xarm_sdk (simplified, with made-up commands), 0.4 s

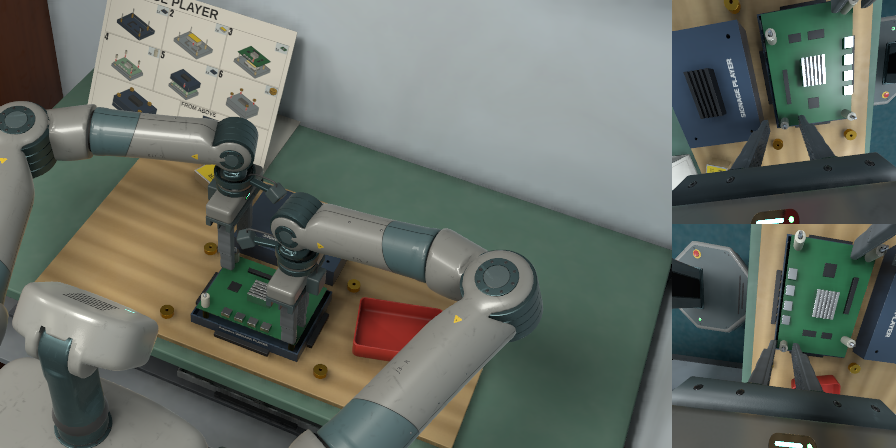R 503 -82 875, 0 0 -100, 100 1 0, 29. L 617 87 873, 1 0 -100, -100 -2 -1, 54. Base. Camera -455 -482 2214, 65 23 -72, 40 -91 7
right.set_servo_cartesian([503.2, -82.4, 875.2, -179.9, 0.2, 90.6])
right.set_gripper_position(194)
left.set_servo_cartesian([616.7, 87.3, 873.1, -179.6, 0.1, -89.0])
left.set_gripper_position(357)
base.move(0.0, 0.0, 0.0)

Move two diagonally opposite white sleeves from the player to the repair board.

right.set_servo_cartesian([501.1, -81.2, 869.3, -180.0, 0.0, 90.8])
left.set_servo_cartesian([614.2, 87.5, 868.3, -179.9, 0.2, -89.0])
base.move(-0.1, -0.1, 0.0)
